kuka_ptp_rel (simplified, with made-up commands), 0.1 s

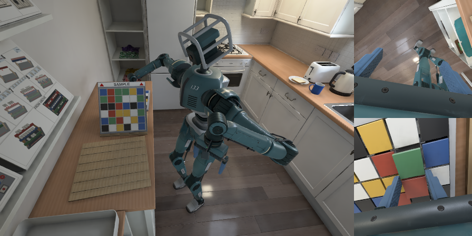R joints 103 103 -124 103 -99 71 -151, 280 -544 55, -1 -1 -100, 44 90 -1, 46. L joints 124 97 -96 128 -75 114 -125, 271 401 295, 0 0 -100, 34 -94 0, 110. Torso joints 474. Base. Camera 622 714 876, -41 -67 -62, -87 50 4

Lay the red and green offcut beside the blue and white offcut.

R: PTP_REL {A1 -0.29, A2 -0.20, A3 -0.44, A4 -0.11, A5 -0.05, A6 -0.73, A7 0.14}
R: GRIP(38.1)
